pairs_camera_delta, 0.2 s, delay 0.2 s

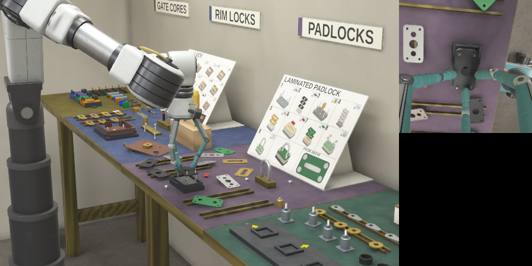R -46 94 1821, 0 97 26, -100 1 -2, 34, tips 0 -25 198, 21 14 198, -17 10 197. Base. Camera 628, -1 -96 -26

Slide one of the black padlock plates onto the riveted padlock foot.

position x=+1 y=+21 z=+6 grip=-15 thumb thumb_x=+0 thumb_y=+2 thumb_z=-1 index index_x=-3 index_y=-4 index_z=-1 middle middle_x=+0 middle_y=-1 middle_z=+0
